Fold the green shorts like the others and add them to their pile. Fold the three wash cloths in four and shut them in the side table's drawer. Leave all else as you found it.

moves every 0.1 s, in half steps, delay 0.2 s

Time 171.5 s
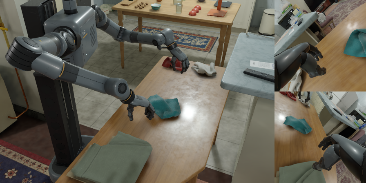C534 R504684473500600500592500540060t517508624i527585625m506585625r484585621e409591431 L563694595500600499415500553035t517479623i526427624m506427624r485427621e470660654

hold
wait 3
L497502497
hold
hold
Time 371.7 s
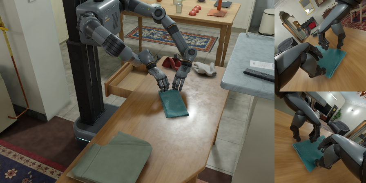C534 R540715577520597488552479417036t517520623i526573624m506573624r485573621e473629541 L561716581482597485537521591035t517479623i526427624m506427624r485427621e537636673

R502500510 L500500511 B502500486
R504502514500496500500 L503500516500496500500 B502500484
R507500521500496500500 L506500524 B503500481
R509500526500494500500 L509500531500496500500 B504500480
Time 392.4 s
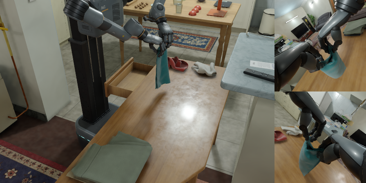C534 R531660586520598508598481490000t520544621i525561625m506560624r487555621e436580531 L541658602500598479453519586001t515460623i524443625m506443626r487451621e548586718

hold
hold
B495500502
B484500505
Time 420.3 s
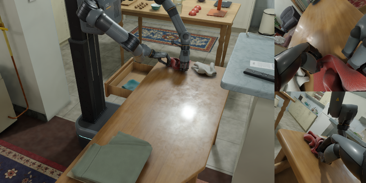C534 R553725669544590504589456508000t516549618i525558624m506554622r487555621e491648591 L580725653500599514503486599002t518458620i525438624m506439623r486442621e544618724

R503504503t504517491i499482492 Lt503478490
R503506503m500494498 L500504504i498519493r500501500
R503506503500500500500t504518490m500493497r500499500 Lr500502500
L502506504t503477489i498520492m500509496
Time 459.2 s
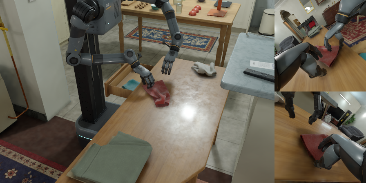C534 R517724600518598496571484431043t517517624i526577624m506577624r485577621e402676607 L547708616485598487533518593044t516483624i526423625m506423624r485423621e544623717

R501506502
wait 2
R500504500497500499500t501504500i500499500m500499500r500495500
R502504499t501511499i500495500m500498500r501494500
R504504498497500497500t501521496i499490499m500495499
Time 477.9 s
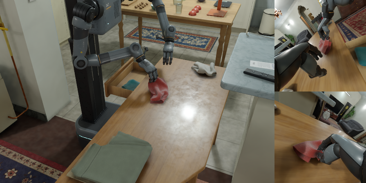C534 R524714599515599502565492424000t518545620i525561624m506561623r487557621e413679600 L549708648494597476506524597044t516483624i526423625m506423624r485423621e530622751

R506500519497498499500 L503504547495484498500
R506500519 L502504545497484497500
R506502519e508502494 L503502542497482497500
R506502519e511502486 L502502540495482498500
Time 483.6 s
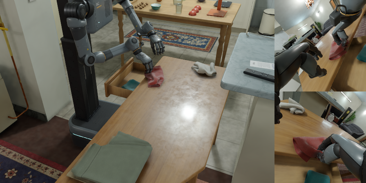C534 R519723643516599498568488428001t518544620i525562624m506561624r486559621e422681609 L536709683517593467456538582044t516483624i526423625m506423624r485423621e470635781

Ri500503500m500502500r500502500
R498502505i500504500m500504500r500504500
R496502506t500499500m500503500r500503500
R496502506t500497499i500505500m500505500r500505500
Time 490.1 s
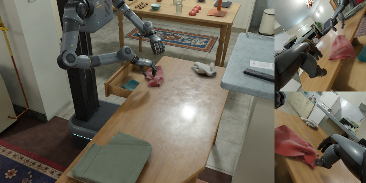C534 R520708605526597501596474505034t516522624i526572625m506573625r485573621e407657559 L536709683518593467456538582044t516483624i526423625m506423624r485423621e462645778

L501500502e469536479
L498500501499500498500t500505500i500496500m500495500r500496500e456544469
L491502495497498497500t500507500i501493500m500493500r499493500e442550458
L482504488495494498500e432552449
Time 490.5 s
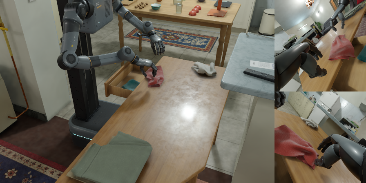C534 R520708605526597501596474505034t516522624i526572625m506573625r485573621e407657558 L536709682518593467456538582044t516483624i526423625m506423624r485423621e457651775

L474502481494490496500e422552436
L470502476493490494500e362568368
L467504471490488493500e374544381
L466506467490486493500e407508432
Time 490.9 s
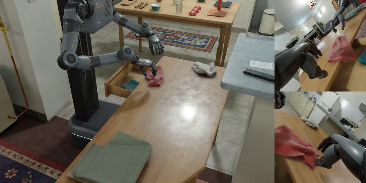C534 R520708605526597501596474505034t516522624i526572625m506573625r485573621e407657559 L532709679522591464453542578057t516490624i527416625m506416624r484416621e435666755

L468506466490488493500e426494467
L470508467489488494500e434490468
L472510466489488496500e435488461
L473508464491488495500e437488456
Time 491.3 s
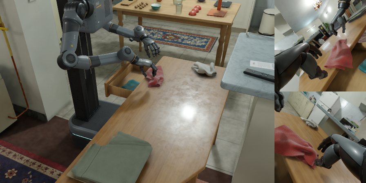C534 R520708605526597502596474505034t516522624i526572625m506573625r485573621e407657559 L525710672530587461449549571057t516490624i527416624m506416624r484416621e423668744

L476508460490488493500e444488461
L478510459490486493500e451486469
L479514457490486493500e456486474
L477518453492486491500e464488477
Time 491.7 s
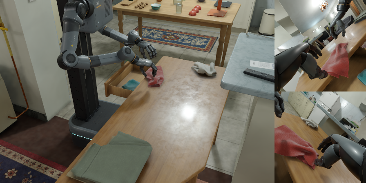C534 R520708605526597501596474505034t516522624i526572625m506573625r485573621e407657559 L519711663539582458445557561057t516490624i527416624m506416624r484416621e412665733

L478526449492484491500e473492483
L477532447493484490500e486496493
L472540440493484490500e500502500
L457552423492484491500e514510503
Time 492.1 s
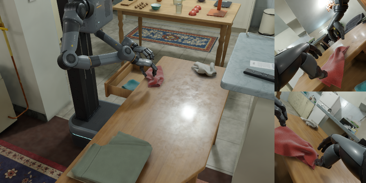C534 R520708605526597501596474505034t516522624i526572625m506573625r485573621e407657559 L515714654548577457443564551057t516490624i527416624m506416624r484416621e409664729

L440556398490484491500e527518501
L438554394490482491500e533524496
L452552414493482494500e536526493
L482540453499486498500e530522485
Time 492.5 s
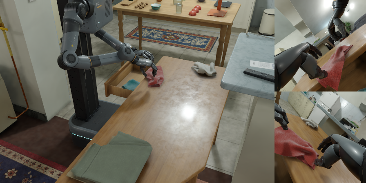C534 R520708606526597501596474505034t516522624i526572625m506573625r485573621e407657558 L514718648559569457445573541057t516490624i527416624m506416624r484416621e413667730

L517522479
L530514485
L527510488
L519506494
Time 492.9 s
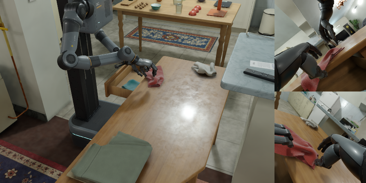C534 R520708605526597501596474505034t516522624i526572625m506573625r485573621e407657558 L512726637564567461443575535057t516490624i527416624m506416624r484416621e419671726

L514502507
L512500519
L511498526
L509498526
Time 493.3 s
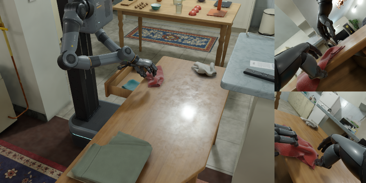C534 R520708605526597501596474505034t516522624i526572625m506573625r485573621e407657558 L516727637563567461443574535057t516490624i527416624m506416624r484416621e420672726

L509498525
L506496524501500502500
L503494523
L501494523
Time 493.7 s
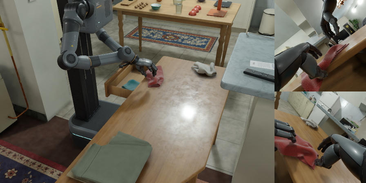C534 R520708605526597501596474505034t516522624i526572625m506573625r485573621e407657558 L518726641563567461443574535057t516490624i527416624m506416624r484416621e420672728

L503494523501500502500
L503494523
L503494521
L500494520501500502500
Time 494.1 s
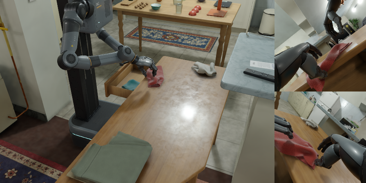C534 R520708605526597501596474505034t516522624i526572625m506573625r485573621e407657558 L518724647562568462442573536057t516490624i527416624m506416624r484416621e418670731

L499496518
L500496515
L500498511
L501500506
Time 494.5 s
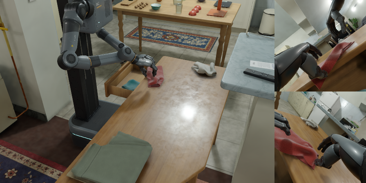C534 R520708605526597501596474505034t516522624i526572625m506573625r485573621e407657558 L518723650561569462441572536057t516490624i527416624m506416624r484416621e416669732

hold
hold
L501500502
hold
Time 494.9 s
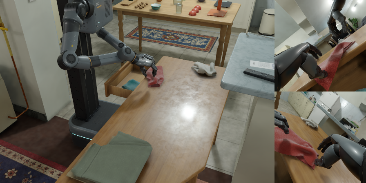C534 R520708605526597501596474505034t516522624i526572625m506573625r485573621e407657558 L518723651561569462441572536057t516490624i527416624m506416624r484416621e416668733

Lt500502500i500499500m500498500r500499500
L496502500
L491504500500498500500
L488506499t500503500i500497500m500497500r500497500
L488506497500496500500
L488508497500496500500t500505500i500495500m500495500r500495500
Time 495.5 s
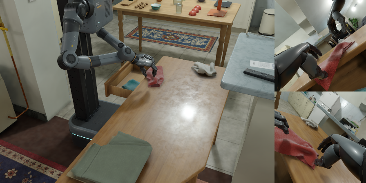C534 R520708605526597501596474505034t516522624i526572625m506573625r485573621e407657558 L517723651562569462441572536060t516492624i527415624m506415624r484415621e415668733

L489510494499496498500t500502500i500498500m500498500r500498500
L493514490t500505500i500495500m500495500r500495500
L499516487t501503500i500497500m500498500r500497500
L501518487t501506500i501494500m500494500r499494500
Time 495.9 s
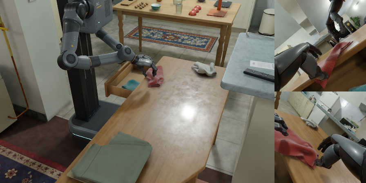C534 R520708605526597501596474505034t516522624i526572625m506573625r485573621e407657558 L515724650563569464441573535068t516496624i527411625m506410624r484411621e414668732

L501520487497500499500
L501520487
L502516490499500498500
L508510492
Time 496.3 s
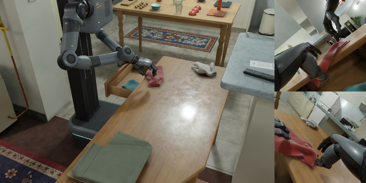C534 R520708605526597501596474505034t516522624i526572625m506573625r485573621e407657558 L515728647564568463441573534079t517501624i528406625m506405625r483405621e418670731

L512506493
L516504493
L520502491
L525500491e513510485
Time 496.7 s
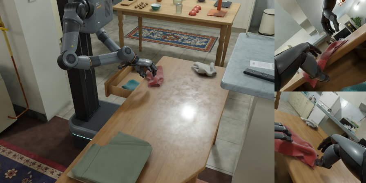C534 R520708605526597501596474505034t516522624i526572625m506573625r485573621e407657558 L516730645564567463442574533081t517502624i528405625m506404624r483405621e421672729

L525500491e514510487
L519502494
L515502495
hold
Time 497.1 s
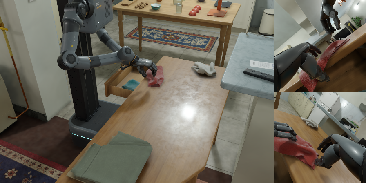C534 R520708605526597501596474505034t516522624i526572625m506573625r485573621e407657558 L521730642564567463442574533081t517502624i528405625m506404624r483404621e424674727

L503500501
hold
hold
L499502503i500501500r500501500
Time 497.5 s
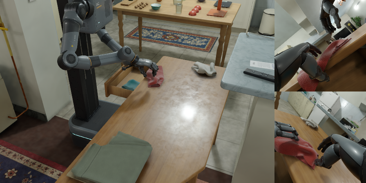C534 R520708605526597501596474505034t516522624i526572625m506573625r485573621e407657558 L523730642564567463442574534081t517502624i528405625m506404624r483404621e425674726

L497502503t500498500i500502500m500502500r500502500
L493500505499500498500t500494501i500504501r501506500
L492498506t500499500i500503500m500502500r500501500
L492498508497500499500t500497500i500503500r500504500
L492498508t500488500i500507500m500504500r500503500
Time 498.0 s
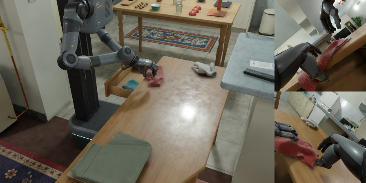C534 R520708605526597501596474505034t516522624i526572625m506573625r485573621e407657558 L522730642565567463442574533078t517500624i528407625m506405624r483407621e424674727

L492498506499500498500t500498500i500502500m500505500r500503500
L492496506t500499500i500502500m500502500r500504500
L492496508t500490500i499508500m500505500r501506500
L492494508t500499499i500503500r500504500
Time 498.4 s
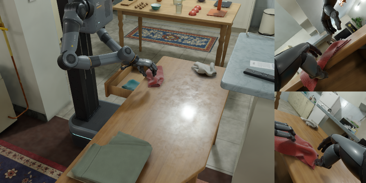C534 R520708605526597501596474505034t516522624i526572625m506573625r485573621e407657558 L520729643565566463443575533065t517493624i527412625m506410624r484411621e423673729

L494494507t500499499m500505500
L494494507t500498500i500503500m500503500r500503500
L496494506t500486499i499510499m500505500r501506500
L498494505t500496500i500503500r500503500
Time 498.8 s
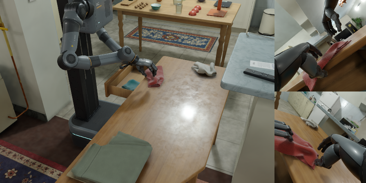C534 R520708605526597501596474505034t516522624i526572625m506573625r485573621e407657558 L518728645565566463443575533060t517491624i527416625m506414624r484415621e422672730

L498494505501500502500t500495500i500503500m500504500r501506500
L499494507t500503500i500499500r500501500
L499494507501500502500t500499500i500502500m500501500r500505500
L498494505501500502500t500494499i500505499m500501499r500504500
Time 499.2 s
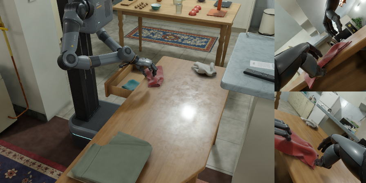C534 R520708605526597501596474505034t516522624i526572625m506573625r485573621e407657558 L518727645565566463443575533047t517484624i526421625m506418625r484420621e420671730

L500494504t499500500i500501500m500501500r500501500
L500494504501500502500t500494499i500504500m500503500r500503500
L500496504t500502500i500499500m500501500r500499500
L500498504t500499500i500501500r500502500
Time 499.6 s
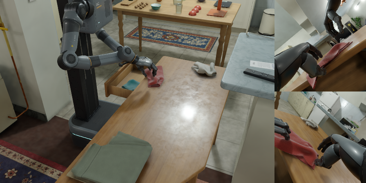C534 R520708605526597501596474505034t516522624i526572625m506573625r485573621e407657558 L517725646564567463442574533042t517481623i526425624m506420624r485425621e418670730

Lt500503500i500498500m500502500r500499500
hold
hold
hold
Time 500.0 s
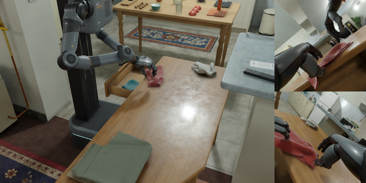C534 R520708605526597501596474505034t516522624i526572625m506573625r485573621e407657558 L517724647564568464441574534042t517482623i526424624m506423624r485425621e416670730

hold
L501500506501500502500t500498500i500501500r500503500
L500498511501502502500t500492500i500504500m500502500r500504500
L500498515501504502500t500499500i500501500m500500501r500503500
L499498518501504502500t501490499i500506500m500504500r500503500
L499498522500504504500t500500501i500501500m500502500r500501500
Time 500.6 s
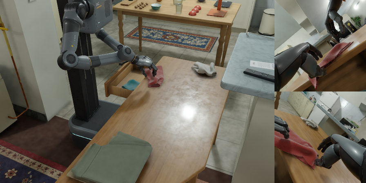C534 R520708605526597501596474505034t516522624i526572625m506573625r485573621e407657558 L517724648563568464441573534040t517481623i526425624m506424624r485427621e416669730

L499498522502504504500t500498500i500502500r500503500
L499500522501504502500t500489498i499507499m500505499r500504500
L498500520501504502500t500499500i500503500m500505500r500502500
L498500516501504502500t500495499i500503499m500502499r500503500
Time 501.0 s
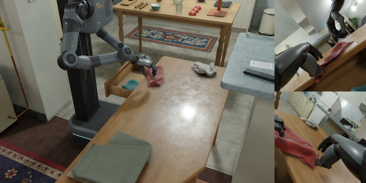C534 R520708605526597501596474505034t516522624i526572625m506573625r485573621e407657558 L517724652560570462440571537032t517476623i526428625m506426624r485429621e414668733

L499500512t500505501i500498500m500501500r500499500
L499502507500502500500i500499501
L500502504i500499501m500501501
hold
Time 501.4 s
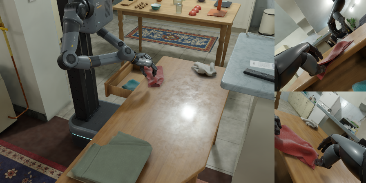C534 R520708605526597501596474505034t516522624i526572625m506573625r485573621e407657558 L516723655559571461441570539025t517472623i525432624m506430624r486432621e415667737

hold
hold
L499504503t500499500i500502500m500502500r500502500
Lt500495499i500504499m500502499r501506500
L499504503t500499500i500502500m500502500r500503500
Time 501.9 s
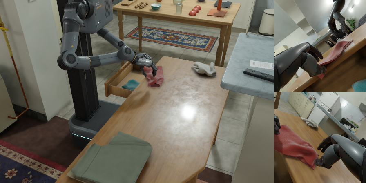C534 R520708605526597501596474505034t516522624i526572625m506573625r485573621e407657558 L516723655559571461441570539027t517475623i526431625m506431625r485431621e415667738

L499504503501500502500t500498500i500502500m500501500r500505500
L499506503502500504500t501489497i500506498m500503499
L499504503502500504500t500498501i500504500m500504500r500505500
L499504503503500503500t499498501i500503500m500504500r501506500
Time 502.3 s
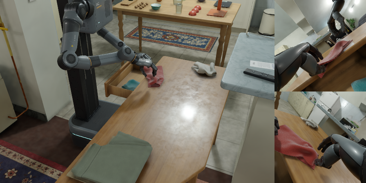C534 R520708605526597501596474505034t516522624i526572625m506573625r485573621e407657558 L516724656558571461440570539023t517473623i525434625m506433624r486435621e415667737

L502504504503500503500t499502502i500501501m500503501r501506500
L501504502502500504500t500497500i500503500m500504500r501506499
L499504503t500495500i500504500m500505500r501506499
L499504503501500502500t500495500i500504500m500505500r501506500
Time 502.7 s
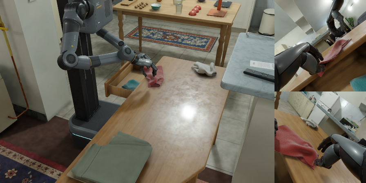C534 R520708605526597501596474505034t516522624i526572625m506573625r485573621e407657558 L516725656556574463439568541015t517469624i525438624m506437624r486442621e413666734

Lt500496500i500504500m500505500
Lt500496500i500504500m500505500r500505500
Lt500495500i500504500m500505500
Li500504500m500505500
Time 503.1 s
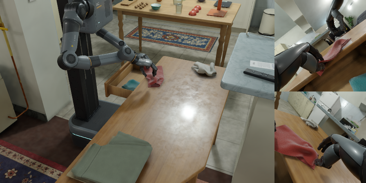C534 R520708605526597501596474505034t516522624i526572625m506573625r485573621e407657558 L515725656555575463438567541005t517464624i524442624m506443625r487448621e412666733

Lt500495500i500505500m500505500
Lt500493499i499506499m500506499r500501500
Lt500497499i499507499m500506499
Lt501489497i499507498m500504498
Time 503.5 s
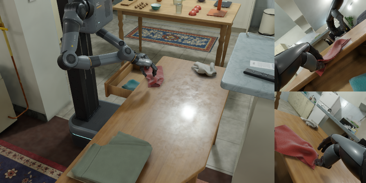C534 R520708605526597501596474505034t516522624i526572625m506573625r485573621e407657558 L515725656555575463438567541000t517462625i524445625m506447626r487452621e412666733

Lt503475491i499514495m500508496
Lt505463483i498519491m500511494
Lt505461480i498521489m500512493
Li498522489
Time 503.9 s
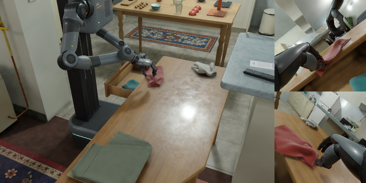C534 R520708605526597501596474505034t516522624i526572625m506573625r485573621e407657558 L515725656555575463438567541000t517463625i524447626m506449626r487452621e412666733

Lt506462481
Li498522490
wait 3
Le505500507
Le511502515
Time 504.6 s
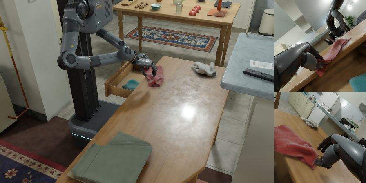C534 R520708605526597501596474505034t516522624i526572625m506573625r485573621e407657558 L515725656555575463438567541000t516461624i524447626m506449626r487452621e412666733

Le512502519
Le515502520
Le519502524
Le528504534
